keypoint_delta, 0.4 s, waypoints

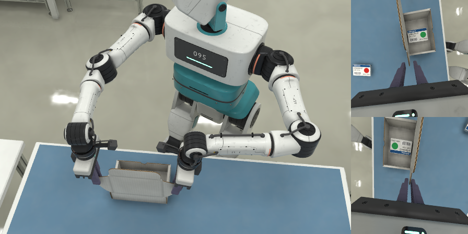R -263 1123 594, 3 100 -1, -11 0 -99, 10. L -3 1123 567, -20 98 2, 11 0 99, 28. Base. Camera 1270, 0 80 60, 100 1 0

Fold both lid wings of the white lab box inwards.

R500500500500500490501500510 L501500499496500474502500530 B500500500
